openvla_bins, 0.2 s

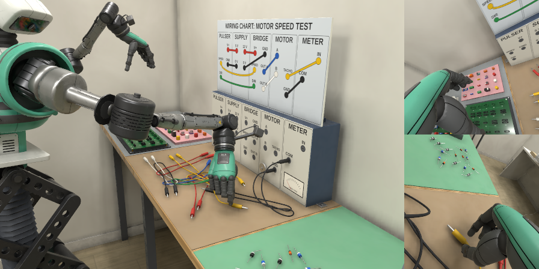R 84 185 991, 11 95 29, -19 31 -93, 7, tips 15 31 124, 15 62 125, 7 43 74, -10 40 66, -21 39 60. L -239 -262 1322, 1 95 31, -70 23 -67, 96, tips 15 12 123, 21 -106 124, 4 -106 125, -13 -107 122, -28 -104 102. Base. Camera 510, -1 -95 -31

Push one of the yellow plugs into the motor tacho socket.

121 117 128 128 150 135 21 128 128 128 128 128 128 128 128 128 128 128 128 128 128 128 128 128 128 128 128 128 255 128 128 128 128 128 128 128 128 128 128 128 128 128 128 128 128 128 128
